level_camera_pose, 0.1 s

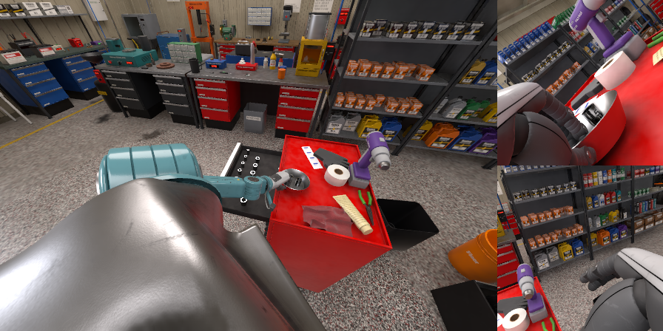R 450 212 77, -34 64 69, 89 -3 46, 96, tips 15 -12 123, 21 106 124, 4 106 125. L 163 585 465, 37 88 30, -68 48 -56, 0, tips 15 -41 122, 20 -53 124, 4 -57 125. Camera 622, 0 70 72, 100 0 0
R613553269466564569589497546096t500500500i500500500m500500500 L541646366537588530432548444000t500500500i500500500m500500500

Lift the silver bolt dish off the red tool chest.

L541640366544582536436557448000t502485494i500510496m501507497
